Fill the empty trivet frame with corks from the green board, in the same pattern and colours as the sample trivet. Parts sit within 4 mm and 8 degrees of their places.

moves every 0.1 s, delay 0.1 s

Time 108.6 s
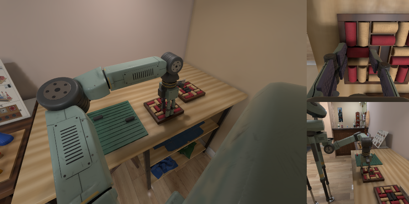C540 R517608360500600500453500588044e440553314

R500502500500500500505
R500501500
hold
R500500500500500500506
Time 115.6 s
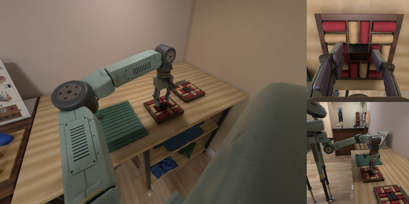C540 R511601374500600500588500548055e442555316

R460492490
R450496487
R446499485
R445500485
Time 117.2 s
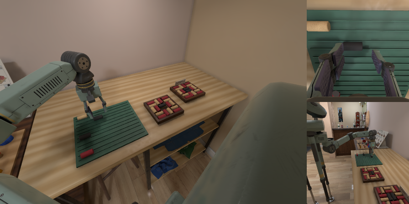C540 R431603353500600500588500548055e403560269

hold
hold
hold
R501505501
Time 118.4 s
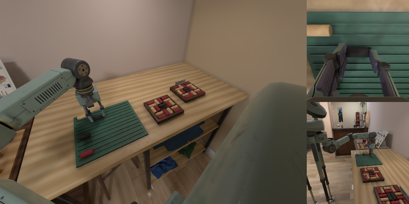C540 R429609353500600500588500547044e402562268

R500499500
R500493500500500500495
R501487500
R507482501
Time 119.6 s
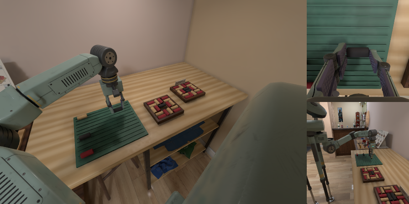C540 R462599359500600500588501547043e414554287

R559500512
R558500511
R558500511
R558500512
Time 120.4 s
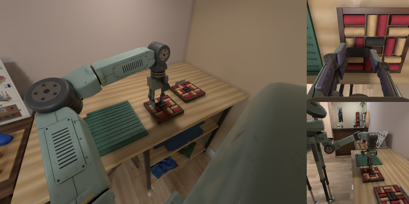C540 R510600368499600499588501547043e441551313

R517505504
R507503502
R502501500
hold
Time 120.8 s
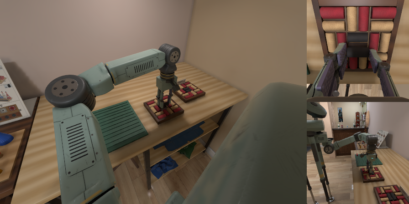C540 R516602369500600500588500547043e444551316

hold
R500505500
R500509500500499500500
R499511500
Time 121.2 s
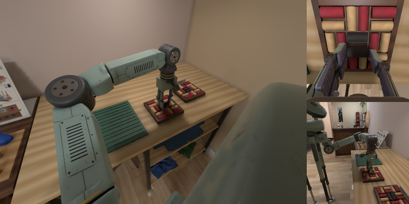C540 R516603369500600500588500547043e444552316

R499509500
R500506500
R500504500500500500510
R500502500500500500505
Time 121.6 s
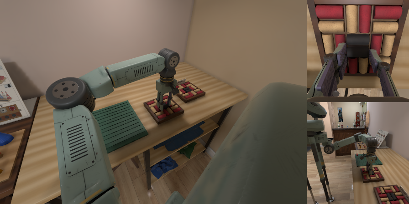C540 R516606369500600500588500548043e443554316

hold
hold
R500499500500500500506
R500493500
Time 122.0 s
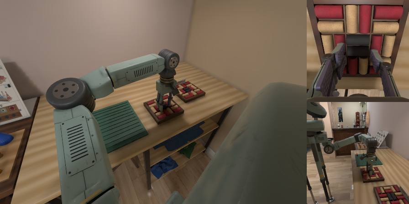C540 R516607369500600500588500548049e443554316

R500487500500500500540
R501484498
R503482496
R504472493
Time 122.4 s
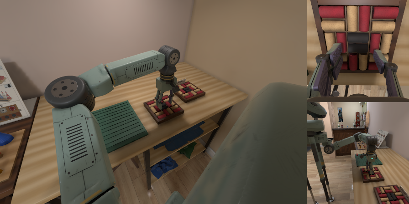C540 R516601369500600500588500548069e444551315

R505461491
R506457489
R506462490
R504472493
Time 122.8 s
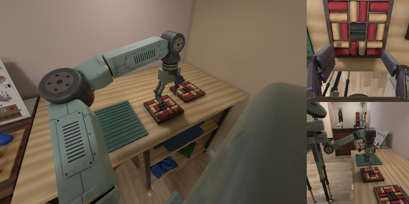C540 R518585365500600500588500548090e447543313

R502484496
R502493498
R501498500
hold
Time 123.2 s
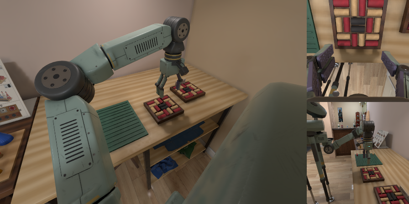C540 R519579363500600500588500548090e448541313

hold
hold
hold
hold
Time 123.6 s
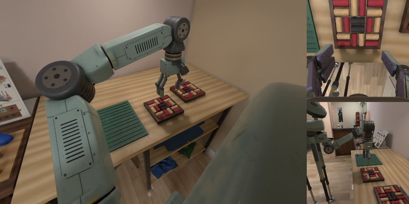C540 R519579363500600500588500548090e448541313

hold
hold
hold
hold
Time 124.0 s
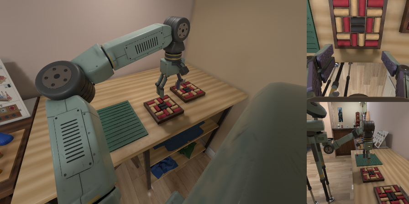C540 R519579363500600500588500548090e448541313

done
